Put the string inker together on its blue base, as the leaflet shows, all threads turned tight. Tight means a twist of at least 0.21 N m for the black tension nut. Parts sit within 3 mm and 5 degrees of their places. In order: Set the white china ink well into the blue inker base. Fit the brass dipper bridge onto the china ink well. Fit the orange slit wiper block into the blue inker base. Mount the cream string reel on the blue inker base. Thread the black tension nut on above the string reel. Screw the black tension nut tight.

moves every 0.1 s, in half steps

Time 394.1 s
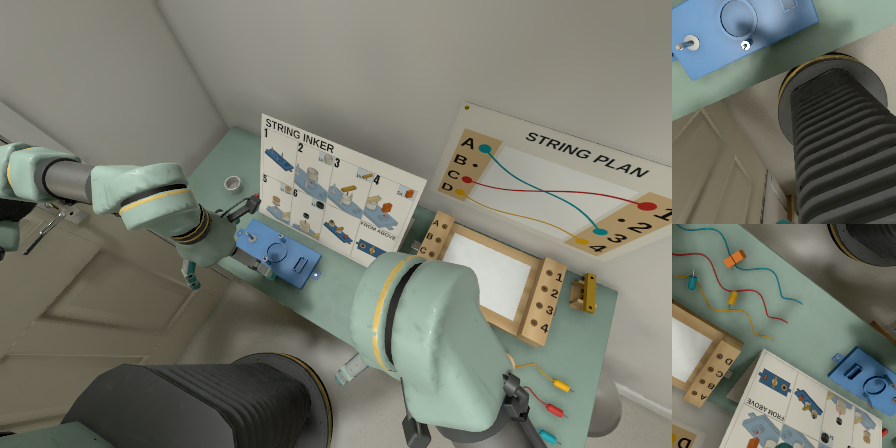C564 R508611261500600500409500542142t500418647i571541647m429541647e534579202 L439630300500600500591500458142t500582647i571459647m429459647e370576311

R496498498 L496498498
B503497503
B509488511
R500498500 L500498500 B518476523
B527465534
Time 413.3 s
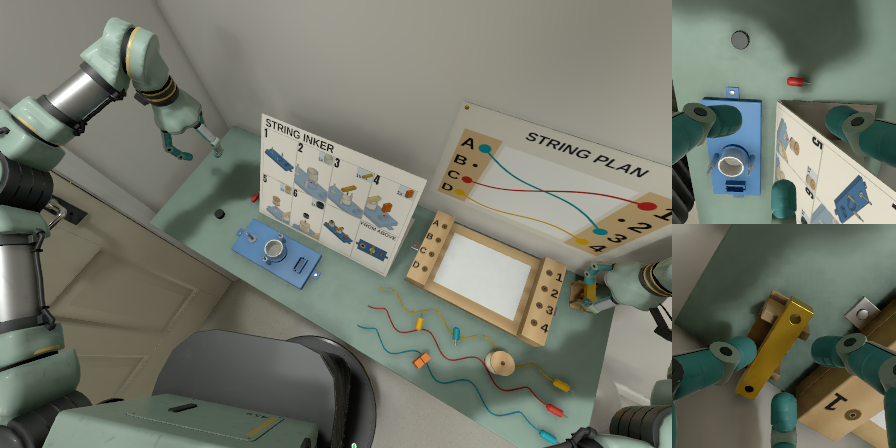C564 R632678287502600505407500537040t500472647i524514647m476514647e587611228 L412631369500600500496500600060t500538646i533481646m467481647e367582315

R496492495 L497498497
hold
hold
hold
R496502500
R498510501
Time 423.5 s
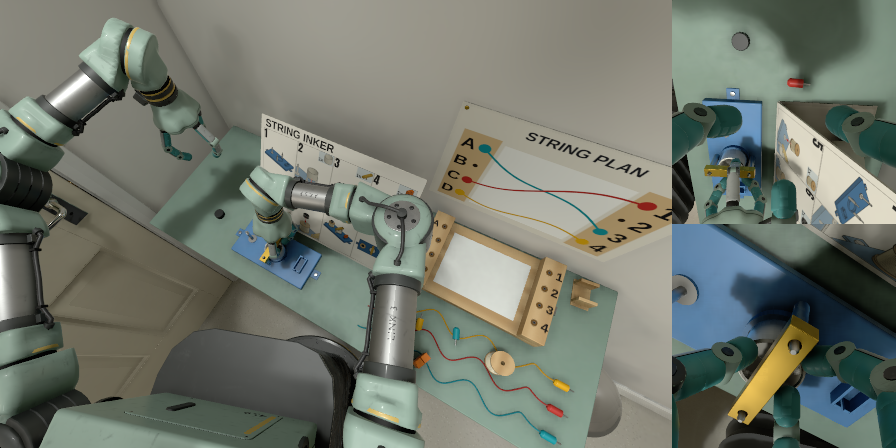C564 R446680326485598490585508449033t500472647i518513645m481513645e518611301 L411631370500600500496500600060t500538646i533481646m467481647e366582315

Ri505501501
R501494497i503500501
R501480497m498500500
R503460497500502500500
R508426494500506500500m499500500
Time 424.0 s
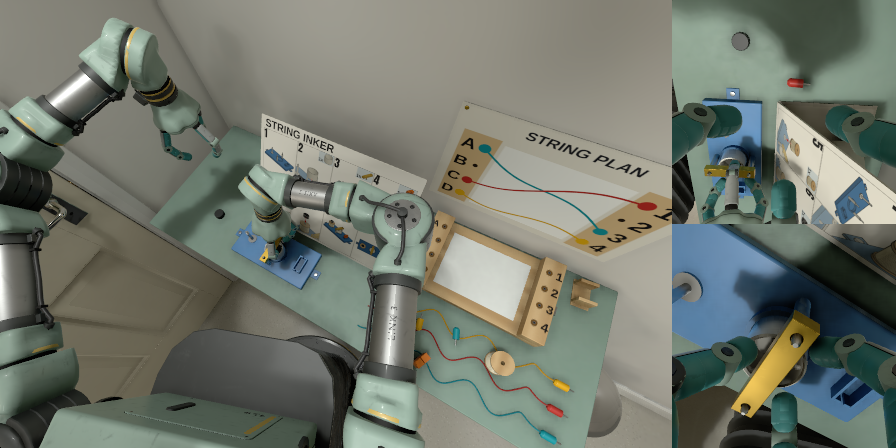C564 R446677326485598490585508448039t500472647i524514647m476514646e518609301 L411631370500600500496500600060t500538646i533481646m467481647e366582315

R520400486500512500500t500501500i499500500
R548388470497528499500t500505499i495497499m504497499
R579398451497544497500t500502500i498499500m502499500
R611428434494558496500t500504499i496498499m504498499
R628460424494564496500t500499500i501501500m500500501
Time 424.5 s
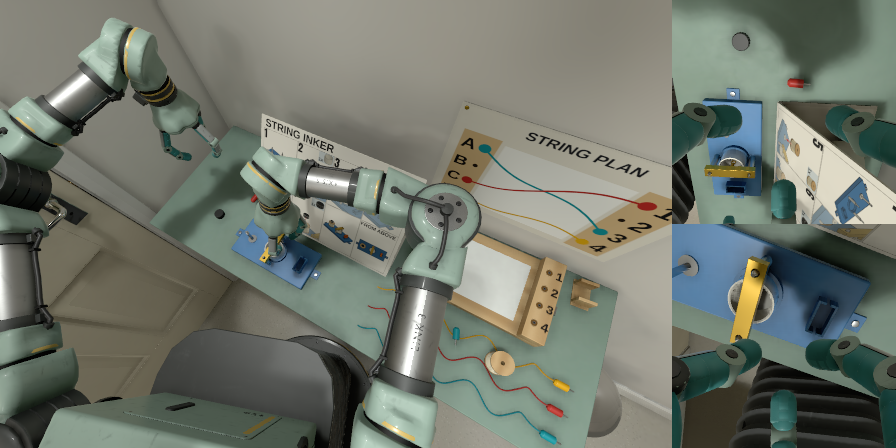C564 R457657319484598493571506430033t500475647i521512646m478512646e532597296 L411631369500600500496500600060t500538646i533481646m467481647e366582315

R637484420494566496500
R639496419493566494500
R638498417492566493500
R638500417494568492500
R637498416494568492500
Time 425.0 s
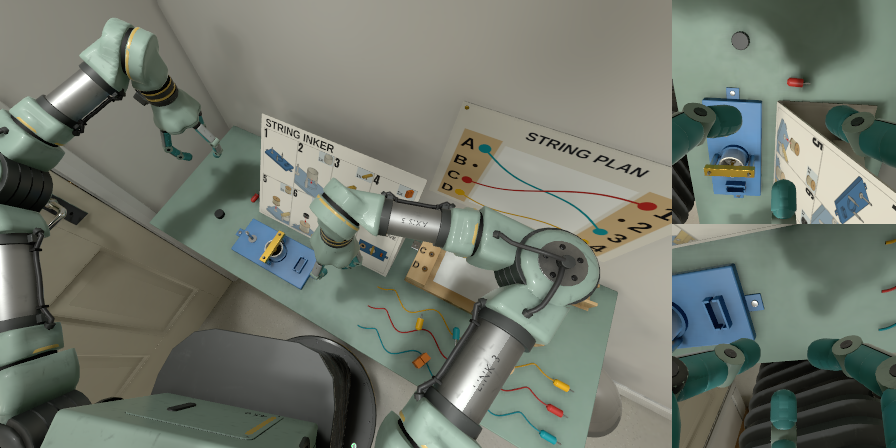C564 R485655304484599496533501406035t500474646i522513646m478513647e561598277 L411631369500600500496500600060t500538646i533481646m467481647e366582315

R636498418496568491500
R636498418496566491500
R635498419495566489500
R636498418495566489500
R635498419494566487500
